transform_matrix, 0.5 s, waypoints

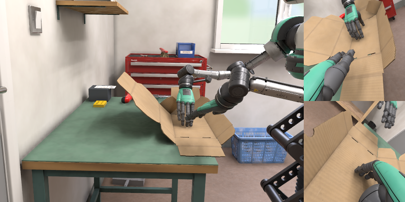R 526 -21 796, 2 2 -100, -2 100 2, 96, tips 16 -12 123, 21 106 124, 5 107 125, -13 107 122, -28 105 102. L 471 319 853, -2 -11 -99, -48 88 -9, 30, tips 56 -104 74, 27 -143 97, 4 -153 102, -17 -145 97, -40 -123 85. Base. Camera 624 1190 1152, 5 -97 -22, -100 -6 2
right matrix: -1.000 -0.018 0.017 0.526 -0.018 1.000 0.019 -0.021 -0.017 0.019 -1.000 0.796; gripper: 0.096; thumb: 0.016 -0.012 0.123; index: 0.021 0.106 0.124; middle: 0.005 0.107 0.125; ring: -0.013 0.107 0.122; little: -0.028 0.105 0.102
left matrix: -0.879 -0.476 -0.017 0.471 -0.472 0.875 -0.107 0.319 0.066 -0.086 -0.994 0.853; gripper: 0.030; thumb: 0.056 -0.104 0.074; index: 0.027 -0.143 0.097; middle: 0.004 -0.153 0.102; ring: -0.017 -0.145 0.097; little: -0.040 -0.123 0.085
base: 0.000 0.000 0.000

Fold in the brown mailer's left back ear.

right matrix: -1.000 -0.018 0.013 0.525 -0.017 1.000 0.005 -0.022 -0.013 0.005 -1.000 0.788; middle: 0.004 0.106 0.125
left matrix: -0.820 -0.568 -0.064 0.540 -0.552 0.816 -0.170 0.353 0.149 -0.104 -0.983 0.801; index: 0.026 -0.144 0.097; middle: 0.004 -0.153 0.101; little: -0.040 -0.123 0.086
base: 0.000 0.000 0.001
